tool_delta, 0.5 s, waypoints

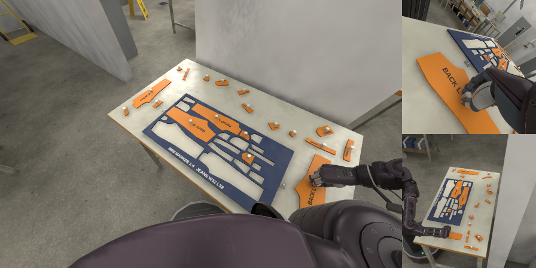R 414 528 121, 0 100 0, -95 0 31, 6, tips 13 28 104, 20 46 105, 6 48 105, -8 34 52, -17 32 48. Base. Camera 1348, 0 85 53, 100 0 0

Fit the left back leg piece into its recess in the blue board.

R499502488500500500494t500506499i499496499m499499499r500500500l501500500 B500500500
